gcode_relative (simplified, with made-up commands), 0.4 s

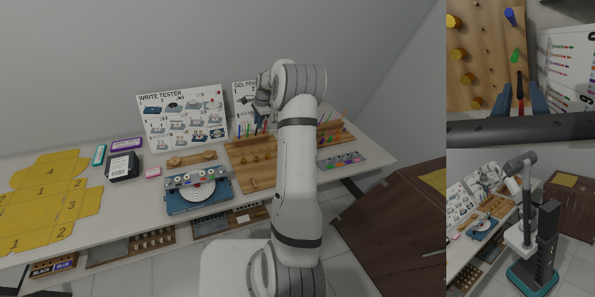R 696 -31 979, 0 0 -100, 97 26 0, 26. Base. Camera 4 150 1544, 68 0 -74, 0 -100 0

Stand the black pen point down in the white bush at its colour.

G91 G1 X0.3 Y-0.1 Z-0.7 A0.0 B0.0 C0.0 S8.5
